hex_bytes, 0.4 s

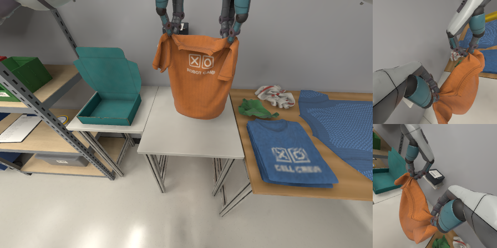R 135 135 484, 0 100 1, -32 -1 95, 0, tips 22 52 151, 29 71 154, 6 67 152. L -52 134 555, 0 100 0, -70 0 -71, 0, tips 22 -52 152, 31 -69 155, 6 -64 152. Base. Head 0 48. Camera 584, 0 74 67, 100 0 0

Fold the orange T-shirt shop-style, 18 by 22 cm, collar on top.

7EE7E67EE80D80580EFFF8008008008008008008008008008117D17EF8157ED838FFF800800800800800800800800800800800800800800
